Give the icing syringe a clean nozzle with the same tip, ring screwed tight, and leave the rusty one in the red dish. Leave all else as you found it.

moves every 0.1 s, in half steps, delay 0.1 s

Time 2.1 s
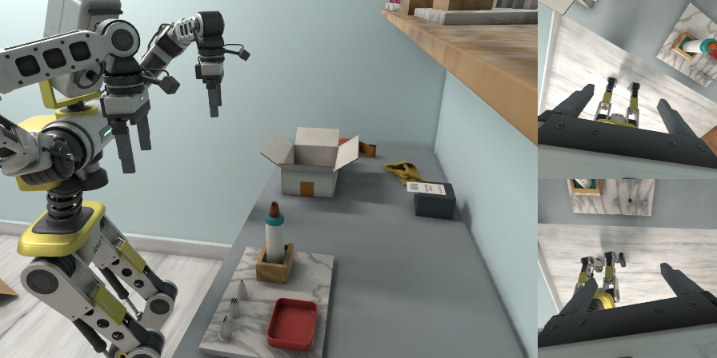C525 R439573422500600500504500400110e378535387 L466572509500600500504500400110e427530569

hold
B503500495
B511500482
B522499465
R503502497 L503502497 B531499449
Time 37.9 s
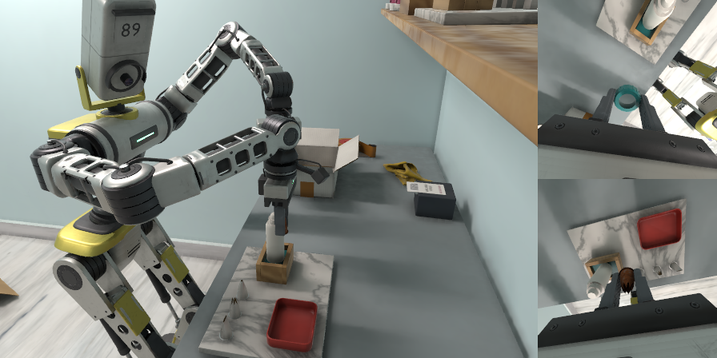C525 R507619425500600500478500402024e446576391 L507607489500600500400500491041e477530551

R512564424
R512574430
R510580437
R508580444
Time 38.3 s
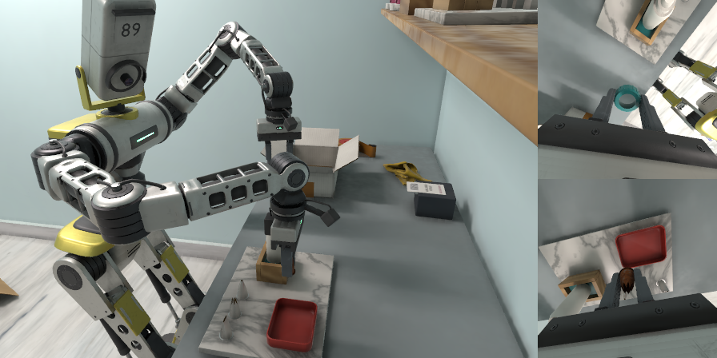C525 R510636407500600500478500402024e442584386 L507607489500600500400500491041e477530551

R507572454
R506558465
R504532480
hold
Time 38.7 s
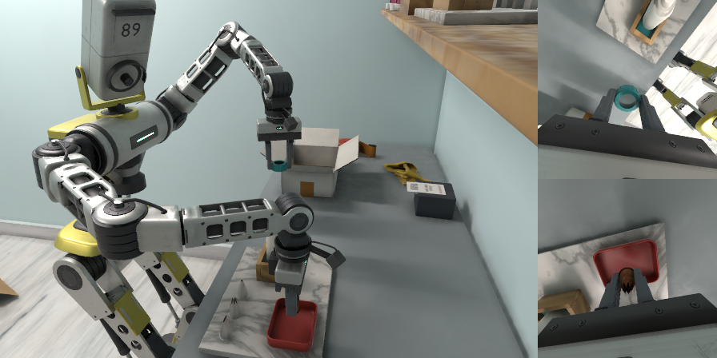C525 R511648400500600500478500402024e441589385 L507607489500600500400500491041e477530551

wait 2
R500500500
hold
R500512500
R500536503
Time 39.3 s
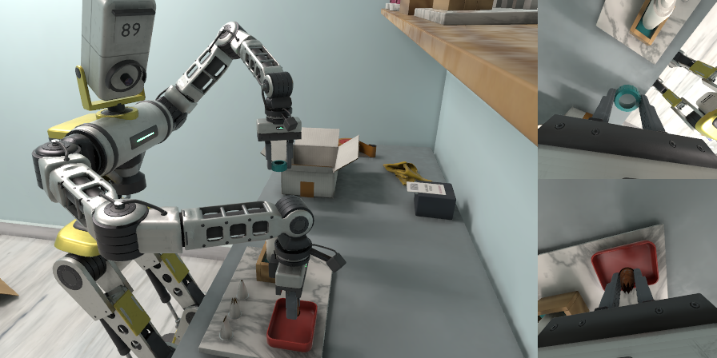C525 R512648400500600500478500402024e441589385 L507607489500600500400500491041e477530551

R500550503
R499544501
R500526500
R500510500
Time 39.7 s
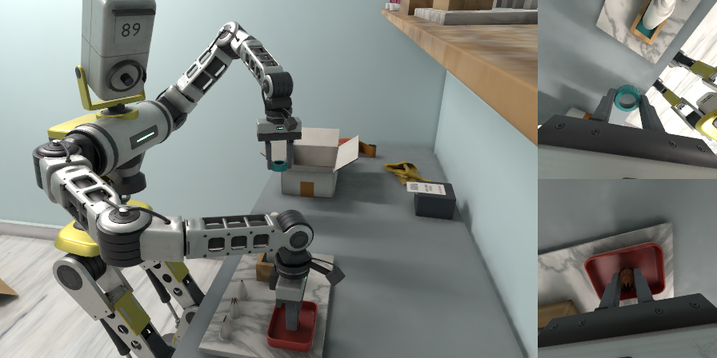C525 R511657400500600500478500402024e441593386 L507607489500600500400500491041e477530551

hold
hold
hold
R500500500500500500516
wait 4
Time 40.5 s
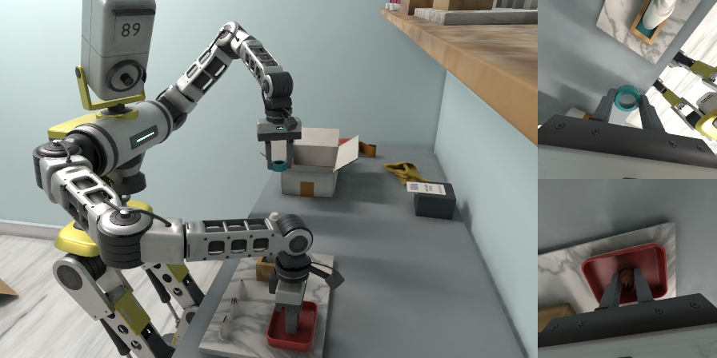C525 R511658400500600500478500402024e441594386 L507607489500600500400500491041e477530551

hold
hold
hold
R500484500
R500454500
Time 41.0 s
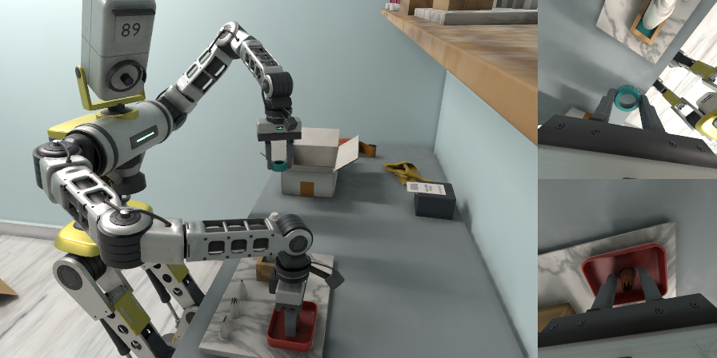C525 R511658400500600500478500402040e441594386 L507607489500600500400500491041e477530551

R490434504
R468432513
R444452518
R425482525e451486461
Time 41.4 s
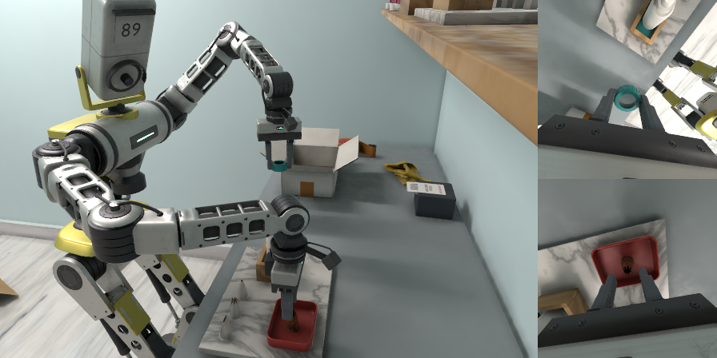C525 R507644402501600500478500402040e436588381 L507607489500600500400500491041e477530551

R416502530501502501503
R413508532
R419510530
R432508524
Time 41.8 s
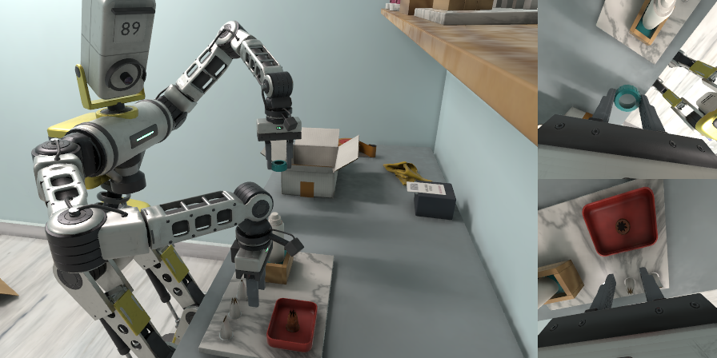C525 R491644407500600500477500403043e426587375 L507607489500600500400500491041e477530551

R452506516
hold
R496502501
hold
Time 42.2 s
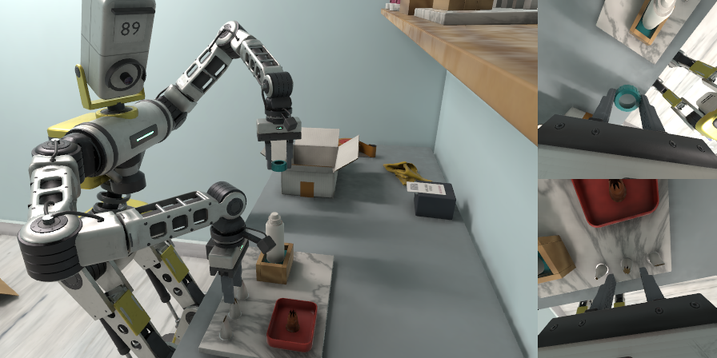C525 R481645411500600500477500403043e420588371 L507607489500600500400500491041e477530551

hold
R500532500
R499564501
R499566501
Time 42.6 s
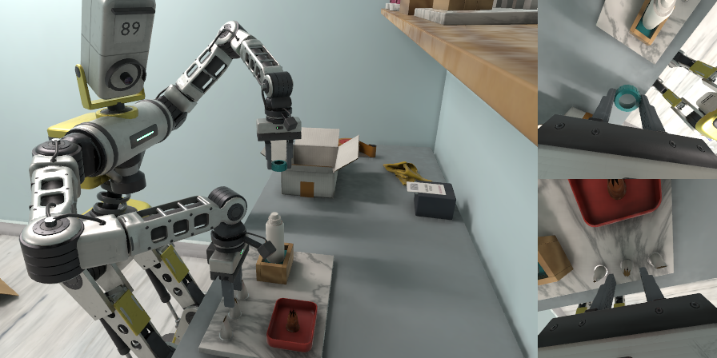C525 R480650411500600500477500403043e420589372 L507607489500600500400500491041e477530551

R500550500
R500528500
hold
hold
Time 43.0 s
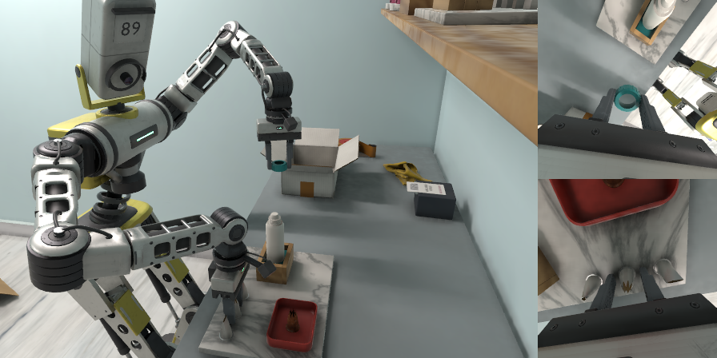C525 R480659411500600500477500403043e420593372 L507607489500600500400500491041e477530551

R500498500500500500460
R500500500500500500460
R500500500500500500468
hold
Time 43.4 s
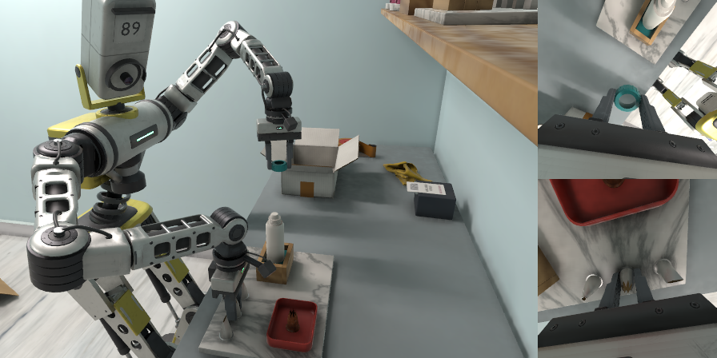C525 R480659411500600500477500403024e420593372 L507607489500600500400500491041e477530551

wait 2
R500472500
R501442501
R505420506
R509412513
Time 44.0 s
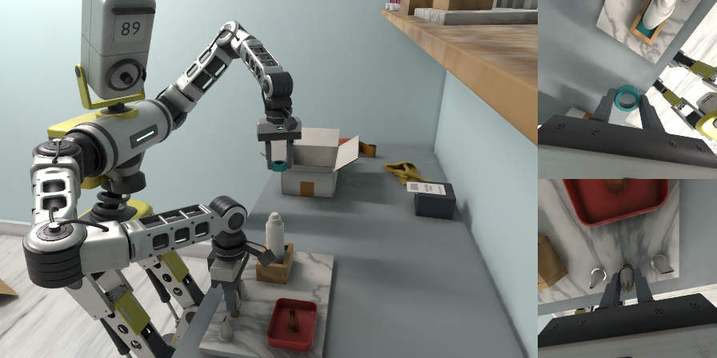C525 R481648411500600500477500403024e420589372 L507607489500600500400500491041e477530551

R517412528e528462510
R525416542e540462518
R530422551e551464527 Le499500501
R533426554
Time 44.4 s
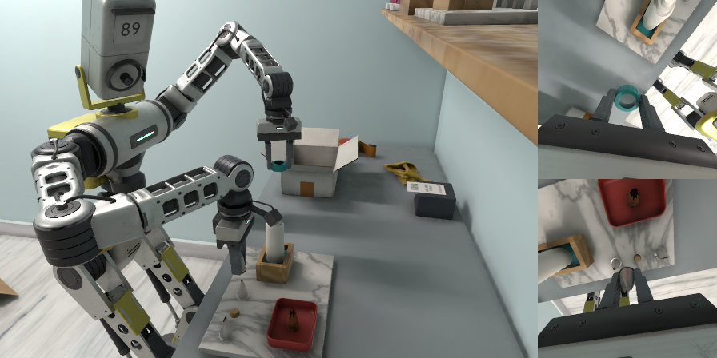C525 R486630420500600500477500403024e429581376 L507607489500600500400500491041e477530551

R534428556
R537430558
R539440564
R543454572
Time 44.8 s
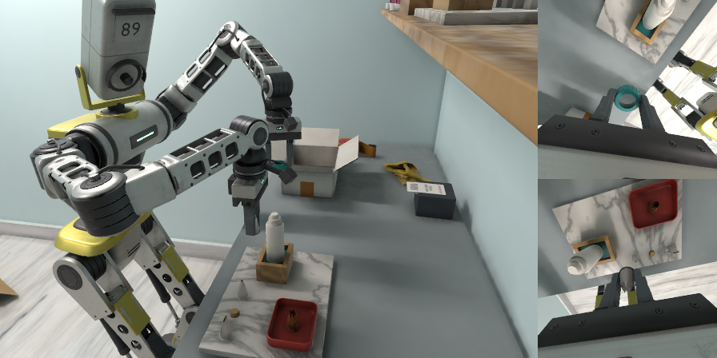C525 R494615433500600500477500403024e441574386 L507607489500600500400500491041e477530551

R547472576
R544490573
R533512554
R518526532
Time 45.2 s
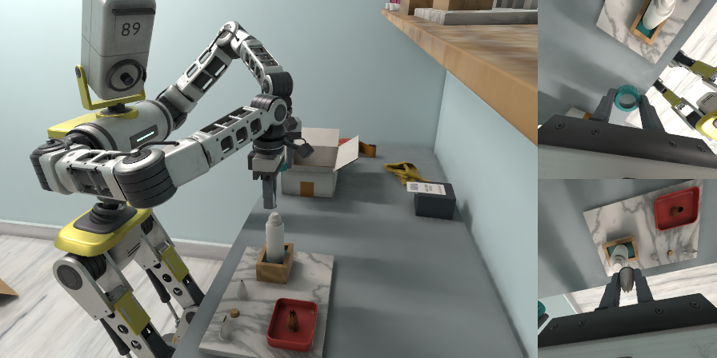C525 R502612448499600500477500403024e452572399 L507607489500600500400500491041e477530551

R508520512
R503508503
hold
hold
R497510500
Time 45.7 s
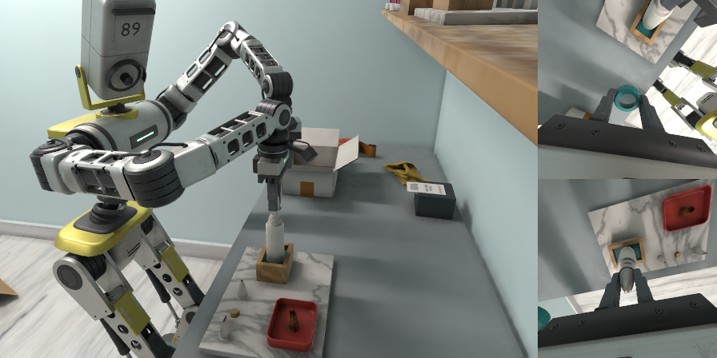C525 R504615449500600500477500403024e452573400 L507607489500600500400500491041e477530551

R497520500
R499524499
R500522500
R500518500
